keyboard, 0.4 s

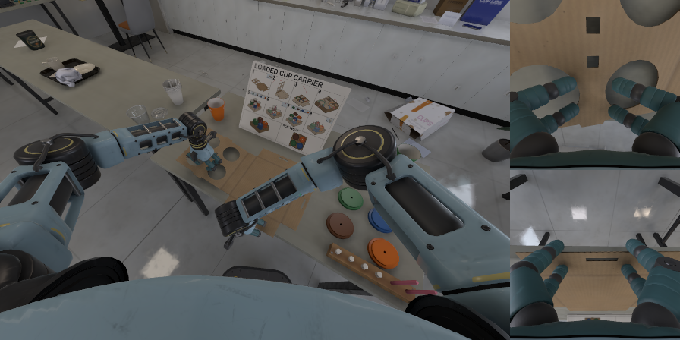R -21 621 196, 15 95 27, -87 0 49, 74, tips 18 -45 131, 19 45 131, -19 44 131, -19 -46 131. L -202 602 427, -3 100 2, 87 3 -49, 35, tips 19 25 109, 19 -27 111, -19 -27 111, -19 24 109. Base. Head 6 56. Camera 631, 0 83 56, 100 0 0

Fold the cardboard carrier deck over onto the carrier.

R> x1 middle 0 1 0 L> d15 r30 s8 i8 j14 x16 index 0 1 -1 middle 0 2 -2
